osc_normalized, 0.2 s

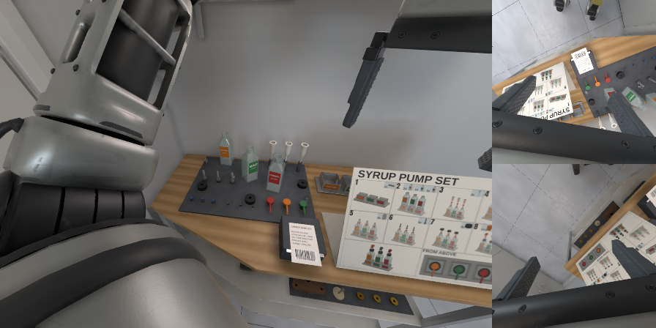R 370 -283 432, 0 0 -100, 0 100 0, 110. L 339 42 460, 0 0 -100, 0 100 0, 110. Base. Head 44 40. Camera 101 60 547, 55 54 -64, 70 -71 0

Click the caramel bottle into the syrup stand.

[0.000, 0.000, 0.000, 0.000, 0.000, 0.000, -1.00, 0.022, 0.079, -0.038, 0.000, -0.010, 0.021, -1.00, 0.000, 0.000, 0.000, 0.000, 0.000]
